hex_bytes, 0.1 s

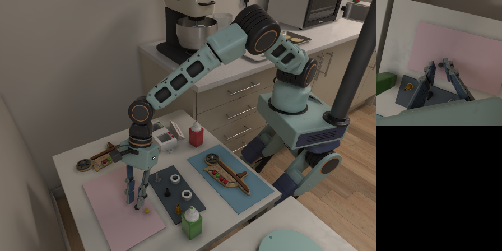R -166 650 503, -14 94 -30, -90 0 44, 25. Base. Camera 703, -1 60 80, 100 1 0

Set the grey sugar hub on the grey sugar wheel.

800800800800800800D1A800800800
